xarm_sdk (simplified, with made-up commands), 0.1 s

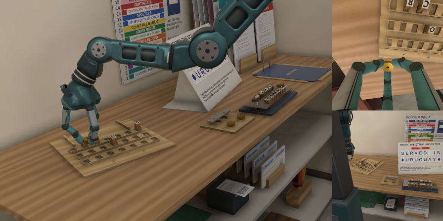R 555 302 103, 0 0 -100, -69 -72 0, 22, tips 0 -18 152, 17 10 152, -18 10 152. Base. Camera -237 947 519, 59 -74 -34, -80 -60 -8
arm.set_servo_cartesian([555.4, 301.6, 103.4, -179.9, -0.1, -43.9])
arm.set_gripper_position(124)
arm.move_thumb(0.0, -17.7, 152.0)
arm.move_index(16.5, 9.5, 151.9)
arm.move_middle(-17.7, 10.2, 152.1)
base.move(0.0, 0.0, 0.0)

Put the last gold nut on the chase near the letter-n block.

arm.set_servo_cartesian([551.5, 290.1, 106.2, -179.9, -0.2, -43.9])
arm.set_gripper_position(37)
arm.move_thumb(0.0, -9.0, 148.0)
arm.move_index(5.4, 3.5, 146.8)
arm.move_middle(-5.4, 3.6, 145.8)
